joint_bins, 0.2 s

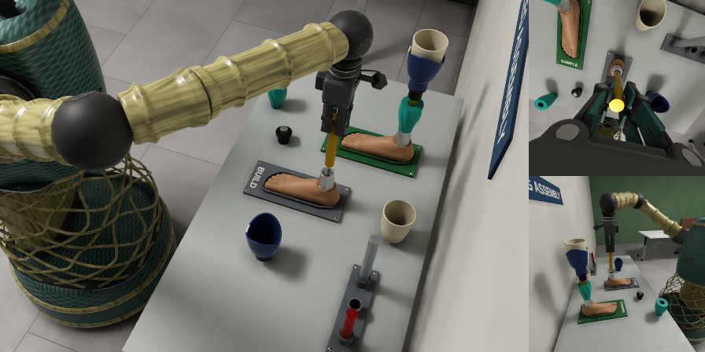R joints 129 26 59 87 -54 -83 -121, 792 -83 285, 0 0 -100, -18 -98 0, 18. Torso joints 441. Base. Camera 808 -921 1192, -12 59 -80, 98 20 0

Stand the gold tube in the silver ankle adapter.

127 130 125 134 125 135 130 0 128 128 128 128
